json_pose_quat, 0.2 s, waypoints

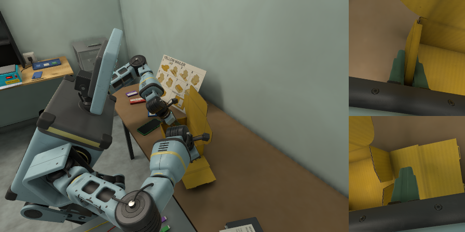R 573 -151 112, 44 25 -86, 17 -97 -20, 0. L 553 137 62, 61 9 -78, 14 -99 0, 9. Base. Camera 386 -755 783, 12 80 -59, 98 -17 -3
{"right": {"position": [0.573, -0.151, 0.112], "rotation": [0.118, -0.963, -0.058, -0.234], "gripper": 0.000}, "left": {"position": [0.553, 0.137, 0.062], "rotation": [0.025, -0.942, -0.068, -0.328], "gripper": 0.009}, "base": [0.000, 0.000, 0.000]}

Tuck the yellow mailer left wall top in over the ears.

{"right": {"position": [0.588, -0.201, 0.109], "rotation": [0.191, -0.957, -0.042, -0.216]}, "left": {"position": [0.553, 0.137, 0.083], "rotation": [0.023, -0.942, -0.069, -0.327], "gripper": 0.000}}
